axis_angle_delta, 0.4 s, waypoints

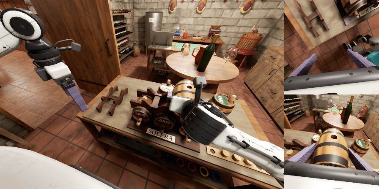R 512 -51 251, 87 0 -50, 0 -100 0, 128. L 320 390 269, 0 0 -100, -34 -94 0, 128. Base. Head 20 42. Camera 149 29 556, 70 25 -67, 34 -94 0

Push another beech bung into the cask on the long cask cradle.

right position: -1.2 -0.1 10.0; rotation: -0.35 0.93 -0.04 0.2
left position: 0.0 0.0 0.0; gripper: 12.8
base: 0.0 0.0 0.0
